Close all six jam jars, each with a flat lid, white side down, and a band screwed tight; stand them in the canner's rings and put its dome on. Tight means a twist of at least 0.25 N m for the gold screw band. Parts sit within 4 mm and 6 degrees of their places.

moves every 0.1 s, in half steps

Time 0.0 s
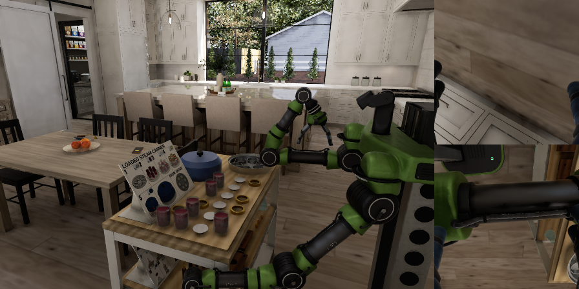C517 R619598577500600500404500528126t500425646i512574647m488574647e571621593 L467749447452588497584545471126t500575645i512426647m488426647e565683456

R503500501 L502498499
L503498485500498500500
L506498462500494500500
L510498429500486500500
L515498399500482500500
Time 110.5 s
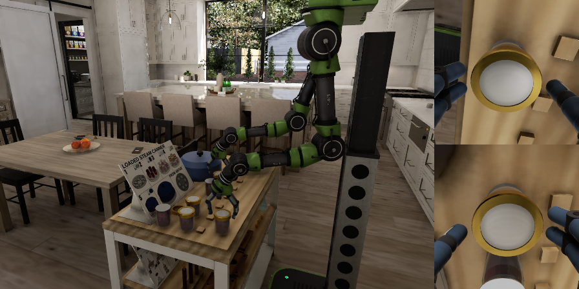C517 R503656615502600499596498472084t500449645i512550646m488549646e603579607 L506656509502600499403502526084t500551646i512450646m488450646e606581504

Rt500504500i500495500m500495500 Lt500496500i500505500m500505500
Rt500512500i500488500m500488500 Lt500488500i500513500m500513500
Rt500513500i500488500m500488500
R503500501t500512500i500488500m500488500 Lt500488500i500512500m500512500
Rt500504500i500498500m500497500 Lt500496499i500502500m500503500
Rt500516498i500489499m500488499 L502498499t500484498i500510499m500511499
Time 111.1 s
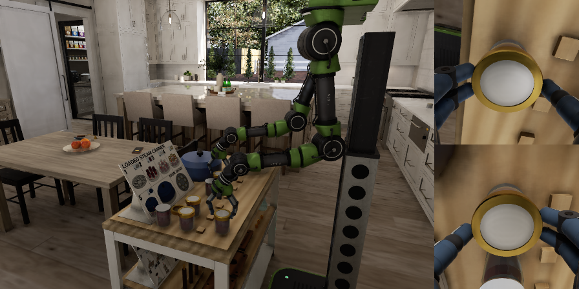C517 R503656615502600499596498472067t500457646i512541647m488541647e603579607 L506656509502600499403502526067t500543646i512460647m488459647e606581504

Rt500527494i500480497m500480497 Lt500473494i500519497m500520497
Rt500530492i500478496m500477496 Lt500470493i500522496m500523496
R503500501500504500500t500532492i500475496m500474495 L503498501500504500500t500468492i500525495m500526495
R504502500500526500500i500474495 L504500500500524500500
R506504500500554500500 L504502500500550500500
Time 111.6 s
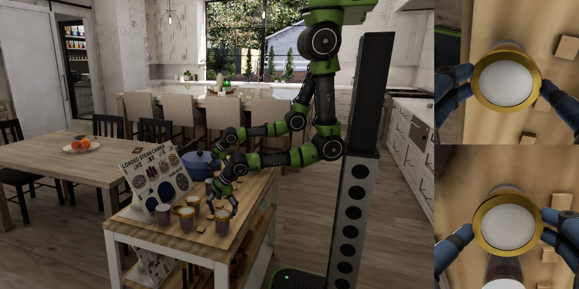C517 R503656616502600499595498468064t500459645i512541646m488541646e603578607 L506656509502600499405502530065t500541645i512460646m488459646e606581504

R506506500500584500500 L504504499500576500500
R504506499500604500500 L502506499500594500500
R502506499502616499500 L500506500500604500500
R502506499502620499500 L500506500503608501500
R502506499502620499500 L500506500502610499500
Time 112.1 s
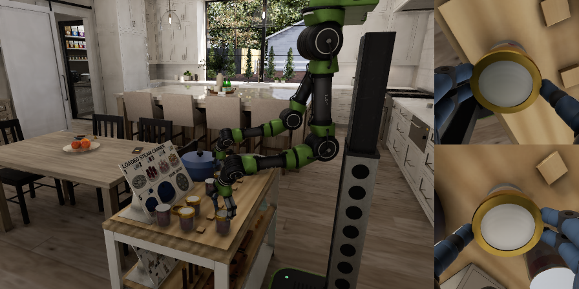C517 R504656616501600497547497412064t500459645i512541646m488541646e594575605 L506656509501600497445503583064t500541645i512460646m488459646e599582506

R504506499502618499500 L502504499502608499500
R504504499502606499500 L502504499502596499500
R504506499502590499500 L502506499502582499500
R504512499501564497500 L502512499502560499500
R509518501501544497500 L504518500501542497500
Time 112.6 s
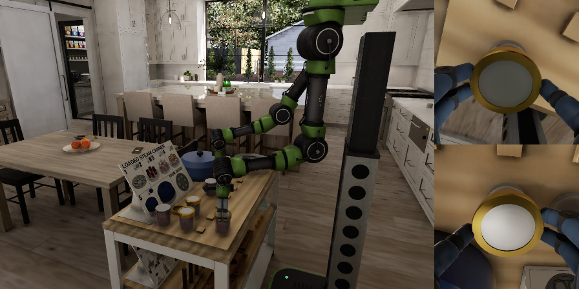C517 R504656615498600497478497402064t500459645i512541646m488541646e580568604 L506656509499600497506503600064t500541645i512460646m488459646e589582504

R512522502501540497500 L507522501501538497500
R512526502501544497500 L507526501501544497500
R511526500501550497500 L507526501501550497500
R511526500500550496500 L504524500499550498500
R507518501501536497500 L504522500499536496500
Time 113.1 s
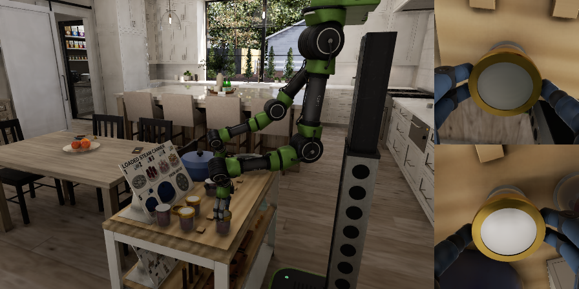C517 R505658615498600498445497416064t500460644i512541646m488542646e573563604 L507657509498600498541503591064t500540644i512459646m488459646e584582504

hold
hold
hold
R507514501t500523496i500481498m500480498 L504514500t500477496i500519498m500520498
R504508500499504496500t500508499i500494500m500493500 L504510500t500492499i500507500m500507500
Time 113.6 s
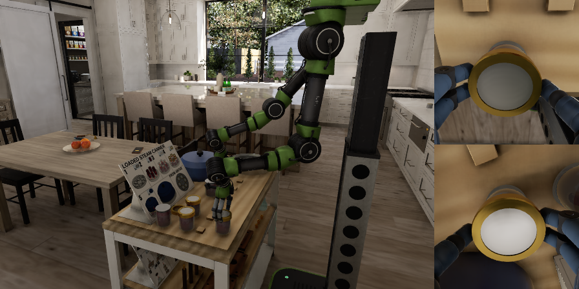C517 R505658615497600498439497421064t500460645i512541646m488542646e572562605 L507657509498600498548503588065t500540644i512459646m488459646e582582504

R504504500t500499500i500501500m500501500 L502504499t500501500i500499500m500499500
R504496499t500498500i500502500m500502500 L502498499t500502500i500498500m500498500
R502476499t500497500i500503500m500503500 L504484499t500503500i500497500m500497500
R502448499t500496500i500503500m500503500 L504464499t500504500i500496500m500496500
R503408503501496502500t500490500i500508500m500508500 L504436500501498502500t500509500i500493500m500492500
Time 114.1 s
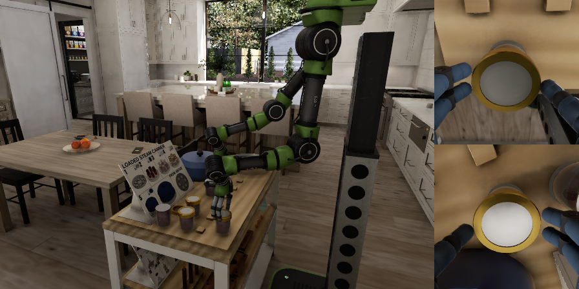C517 R504654615499600498438498422071t500456644i512544646m488545646e574565605 L506655509499600498548502587072t500544644i512456646m488455646e583583504

R506378504500490500500t500491501i500506501m500505501 L505412502501492502500t500509501m500495500
R503356514500476500500t500494501 L501392504500476500500t500505501
R500350526500460500500 L494382507499460498500
R496352545500448500500t500501500m500499500 L486378512499452498500
R493358563500444500500 L478378520500452500500
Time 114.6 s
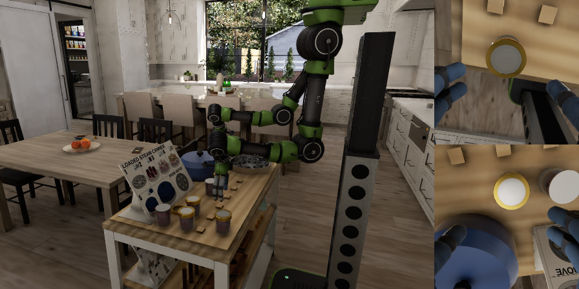C517 R504621620498600497460497408084t500448645i512550647m488550647e584570606 L505630510499600498527503596084t500552645i512450646m488451646e586582504

R490374588501444497500 L468382528500460500500
R488392610502448499500 L458388534500466500500
R486418631502450499500 L444400544500478500500
R483442645500452500500 L434412555502486499500
R482466654500454500500 L421428562
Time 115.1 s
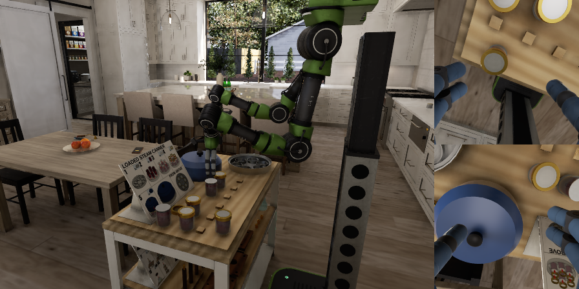C517 R500601647500600497498497400084t500449645i512550647m488550647e582569614 L493607519500600498507502600084t500551645i512450646m488451646e575582504

R482484658501454502500 L413444567
R482496658503452501500 L408462571500504500500
R482500658503452501500 L405476575501508502500
R481500656501450502500 L403488576501502502500
R483498656501450504500 L403494576501490502500
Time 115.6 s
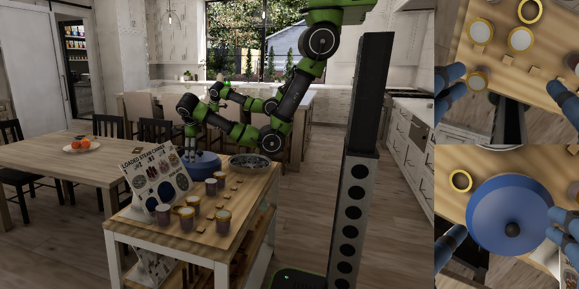C517 R496601678502600497531497405084t500449645i512550647m488550647e578564629 L474601533500600497509502600084t500551645i512450646m488451646e553576508

R482498654501448504500 L406498572501482502500
R484500649501452504500 L413498567501478502500
R486500626501462502500 L429498554501482502500
R490498594501474502500 L447498541501486502500
R496498553501486502500 L472500522
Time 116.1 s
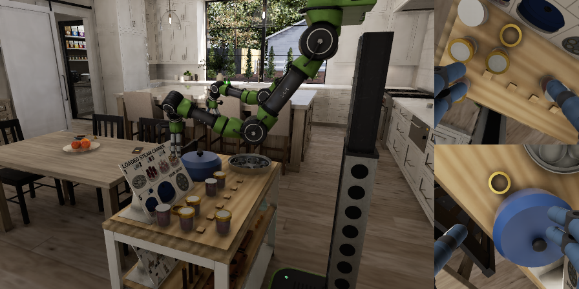C517 R493601710503600498561497421083t500449645i512550647m488550647e573552646 L455600549501600497495503600084t500551645i512450646m488451646e538568514

hold
R501496502501498502500
hold
hold
hold
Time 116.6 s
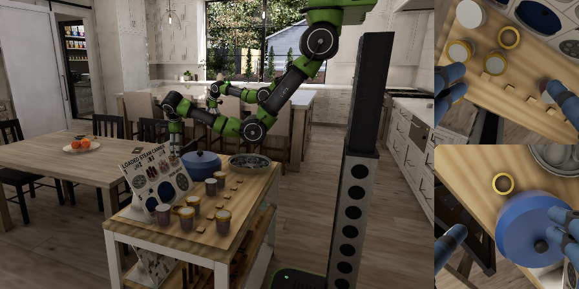C517 R492600712502600498562497422083t500449645i512550647m488550647e573551648 L454600549500600498494502600084t500551645i512450646m488451646e537567515

R502500499
R501500497 L499498498
R501500497 L499498498
hold
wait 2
R502500499 L502502499
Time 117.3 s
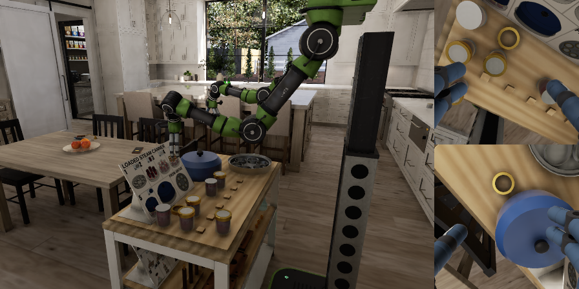C517 R492601712502600498562497422083t500449645i512550647m488550647e572550648 L454600549500600498494502600084t500551645i512450646m488451646e537567515

R502508499e496506501 L502510499e496508501
R502520499e496518501 L502522499e496520501
R503534497e496534501 L502534499e496534501
R503546497e496542501 L501546497e496542501
R503556497e496546501 L501556497e498548501
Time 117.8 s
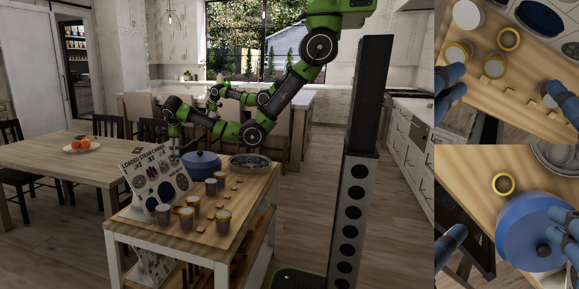C517 R492607712502600498562497422083t500449645i512550647m488550647e572556648 L454606549500600498494502600084t500551645i512450646m488451646e537572515

R502560499e496546501 L501560497e500550500
R502556499e497546503 L502556499e498550501
R502554499e497546503 L502554499e498550501
R504552499e496548501 L504552499e498550501
R504548499e496546501 L504550499e496550501
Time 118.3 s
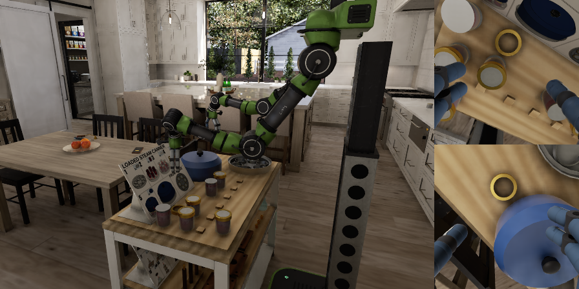C517 R492620712502600498562497422083t500449645i512550647m488550647e572568648 L454619549500600498494502600084t500551645i512450646m488451646e537584515

R504548499e496546501 L502548499e496548501
R502548499e496546501 L502548499e496548501
R501550497e496546501 L502550499e496550501
R501550497e496548501 L502550499e496550501
R501548497e496548501 L502550499e496550501
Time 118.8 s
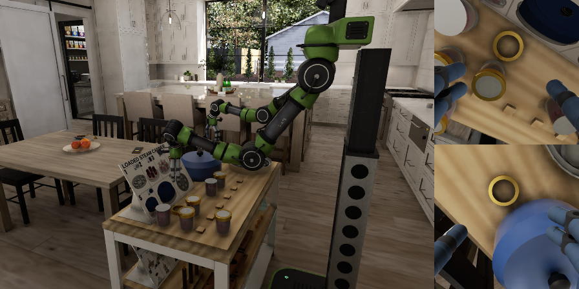C517 R492631712502600498562497422083t500449645i512550647m488550647e572579648 L454631549500600498494502600084t500551645i512450646m488451646e537596515

R504550499e497548503 L502550499e496550501
R504550499e497548503 L502550499e496550501
R504552499e497548503 L502552499e498550501
R502550499e496546501 L501550497e496550501
R502548499e496546501 L501548497e496550501
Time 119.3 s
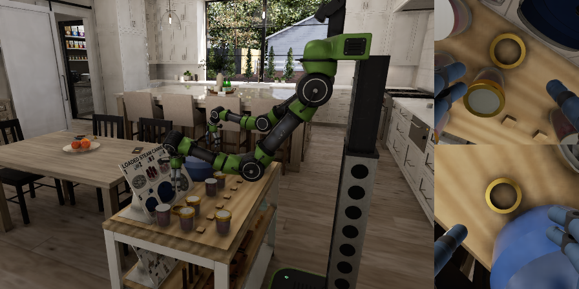C517 R492643712502600498562497422083t500449645i512550647m488550647e573591648 L454642549500600498494502600084t500551645i512450646m488451646e537607515

R502542499e496546501 L501542497e496548501
R502532499e496542501 L502534499e494544502
R502520499e496526501 L502520499e496528501
hold
hold
